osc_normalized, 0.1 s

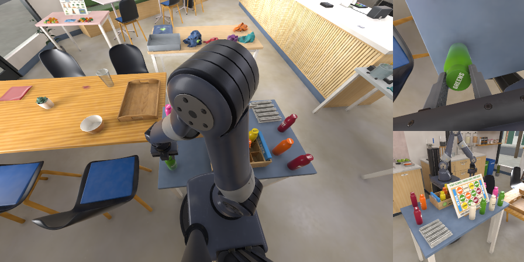R 265 258 980, -1 0 -100, -2 -100 0, 35. Base. Head -6 57. Camera 9 147 1602, 54 -6 -84, -11 -99 0

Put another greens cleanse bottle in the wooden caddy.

[0.001, -0.003, 0.035, 0.000, 0.000, 0.000, 0.99, 0.000, 0.000, 0.000, 0.000, 0.000]
